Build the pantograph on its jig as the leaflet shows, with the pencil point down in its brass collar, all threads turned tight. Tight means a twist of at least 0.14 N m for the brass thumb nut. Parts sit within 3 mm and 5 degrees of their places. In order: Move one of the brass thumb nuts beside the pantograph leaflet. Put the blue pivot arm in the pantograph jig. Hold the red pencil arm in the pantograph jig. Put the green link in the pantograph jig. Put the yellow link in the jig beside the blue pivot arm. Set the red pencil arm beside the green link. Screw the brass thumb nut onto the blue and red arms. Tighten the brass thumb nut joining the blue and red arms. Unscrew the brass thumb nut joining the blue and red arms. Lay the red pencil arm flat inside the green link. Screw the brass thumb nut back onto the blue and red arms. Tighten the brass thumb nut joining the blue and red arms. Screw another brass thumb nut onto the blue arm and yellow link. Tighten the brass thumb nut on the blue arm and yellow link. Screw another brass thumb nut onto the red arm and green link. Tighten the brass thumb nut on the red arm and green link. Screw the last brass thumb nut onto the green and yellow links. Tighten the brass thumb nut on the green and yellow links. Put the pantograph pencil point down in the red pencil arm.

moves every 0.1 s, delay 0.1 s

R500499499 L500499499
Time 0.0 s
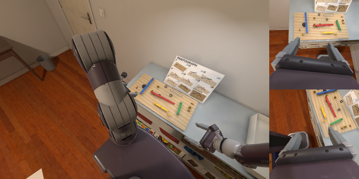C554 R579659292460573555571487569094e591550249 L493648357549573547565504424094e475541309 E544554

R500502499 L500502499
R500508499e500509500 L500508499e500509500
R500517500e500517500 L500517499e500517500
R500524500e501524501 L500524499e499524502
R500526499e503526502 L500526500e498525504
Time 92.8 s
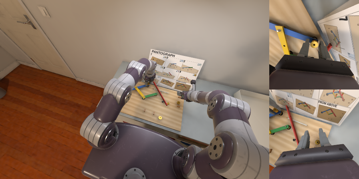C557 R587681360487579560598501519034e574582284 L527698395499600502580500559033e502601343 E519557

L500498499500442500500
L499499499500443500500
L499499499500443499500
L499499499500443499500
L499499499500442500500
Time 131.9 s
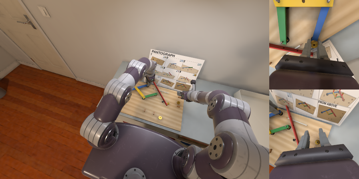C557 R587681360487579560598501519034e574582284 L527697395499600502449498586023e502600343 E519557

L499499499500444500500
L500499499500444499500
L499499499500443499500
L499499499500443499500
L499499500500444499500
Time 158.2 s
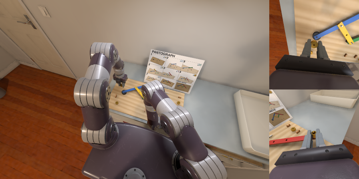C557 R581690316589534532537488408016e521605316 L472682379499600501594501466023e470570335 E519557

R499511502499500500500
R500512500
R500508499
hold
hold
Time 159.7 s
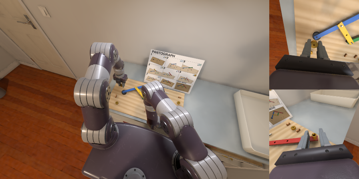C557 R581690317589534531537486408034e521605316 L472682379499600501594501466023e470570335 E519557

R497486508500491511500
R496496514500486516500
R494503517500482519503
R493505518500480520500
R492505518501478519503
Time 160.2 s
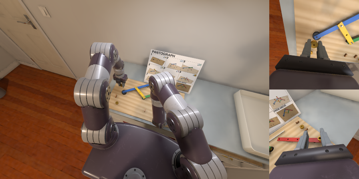C557 R579685323572552546556496417040e530590317 L472682379499600501594501466023e470570335 E519557

R491505518501477518500
R491504518500476516503
R491503518500476513500
R492502517500475511503
R492501517500475508500
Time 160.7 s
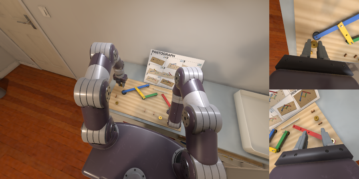C557 R574688332531568566582516445046e556585319 L472682379499600501594501466023e470570335 E519557

R493501516500474505500
R493501516500474503500
R493502515500474501503
R494502515499475498500
R495502513499477495500
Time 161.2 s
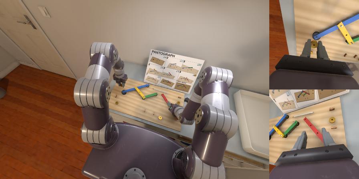C557 R569689341494571571596523485052e578582315 L471682379499600501594501466023e470570335 E519557

R495501513499477492500
R495502512498477490500
R497502512497478488500
R498502512497480488500
R499501509498486491500
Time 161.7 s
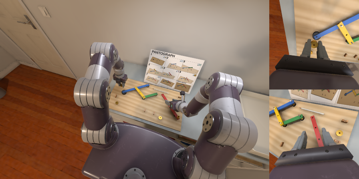C557 R566691348477575562597509525052e578579305 L472682379499600501594501466023e470570336 E519557

R499500504499493495500
Re495502492 Le500500501
R500499499500499499500
hold
hold
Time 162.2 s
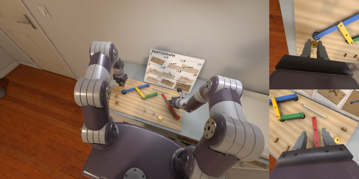C557 R566691351476578558593501538052e575578301 L471681379499600501594501466023e470569336 E519557

hold
hold
R500506501500501500488
R500514502501502500500
R500519502
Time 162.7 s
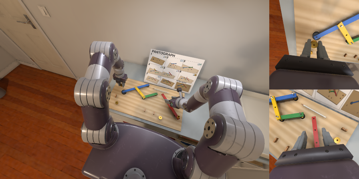C557 R566692351476578558593501537049e575579301 L471681379499600501594501466023e470569336 E519557

R500519501500502500500
R500517500500501500500
R500515499
R500510499
R500505499
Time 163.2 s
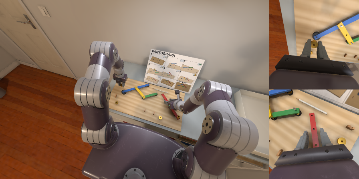C557 R566701352477578558593501536040e575589303 L471681379499600501594501466023e470569335 E519557

hold
hold
R500499499500500500460
hold
hold
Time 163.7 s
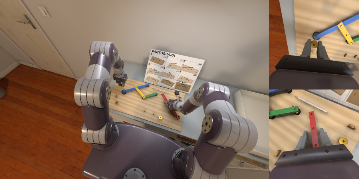C557 R566703352477578559593501536033e575590303 L471681379499600501594501466023e470569336 E519557

hold
R500497499
R500487499
R500476499
R500469499
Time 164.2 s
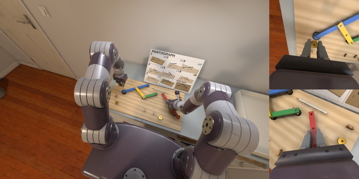C557 R566700352477578559594501535019e575589302 L471681379499600501594501466023e470569335 E519557

R500468499
R500478500
R500490500
hold
hold
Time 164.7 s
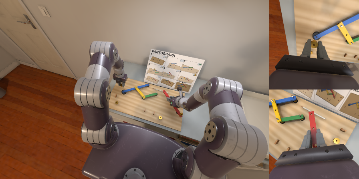C557 R566689352477578559593501536019e574578299 L472681379499600501594501466023e470569336 E519557

hold
hold
R492498507501498500500
R483498516502496501500
R473498524502493502500
R467497530503491502500
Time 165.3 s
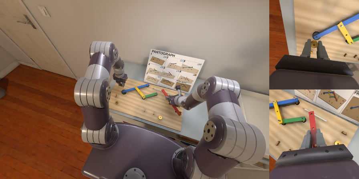C557 R562689355475577559592501538019e572579301 L471681379499600501594501466023e470569336 E519557

R464497533504490502500
R463497534504490502500
R464497533504491502500
R468499530504492502500
R479509519503494501500
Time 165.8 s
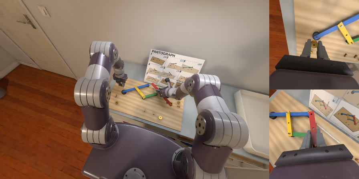C557 R544688372463573557585501553019e563584309 L472681379499600501594501466023e470569335 E519557

R491518508
R498516501
R500508499
R501502498
hold
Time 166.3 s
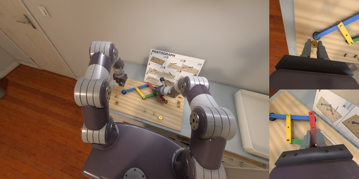C557 R538695378459571557582501557019e560592312 L471681379499600501594501466023e470569335 E519557

hold
R500500499
hold
hold
R500499500
R499500500
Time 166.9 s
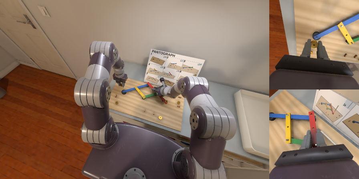C557 R538695377459571557582501557019e561592313 L471681379499600501594501466023e470569335 E519557

R499503500
R500505500
R500504499
R499501498
R499500498
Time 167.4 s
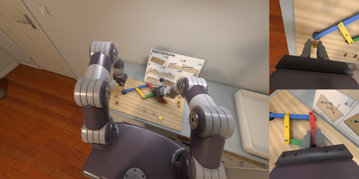C557 R538697378459571557582501557019e560594313 L472681379499600501594501466023e470569335 E519557

R500500498
R501500498
R502500498
R501500499
R500500500
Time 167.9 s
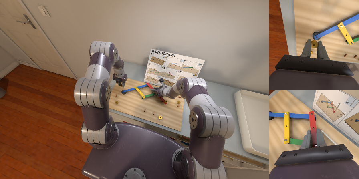C557 R538698378459571557582501557019e561595313 L472681379499600501594501466023e470569335 E519557

hold
R500500499
R500501498
R500503498
R500503499
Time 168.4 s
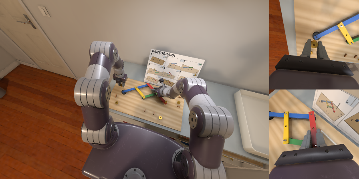C557 R538698378459571557582501557019e560595313 L472681379499600501594501466023e470569335 E519557

R500504499
hold
hold
R500500499
hold
hold
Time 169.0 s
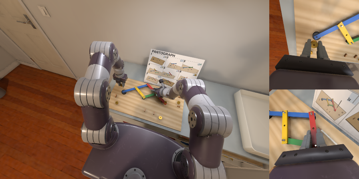C557 R538700378459571557582501557019e560597314 L472681379499600501594501466023e470569335 E519557

R500500499500500501515
hold
hold
hold
hold
hold
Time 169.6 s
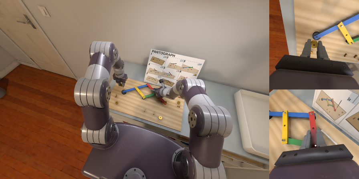C557 R538700378459571557582501557021e561597314 L472681379499600501594501466023e470569336 E519557

hold
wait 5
L501499498
hold
hold
hold
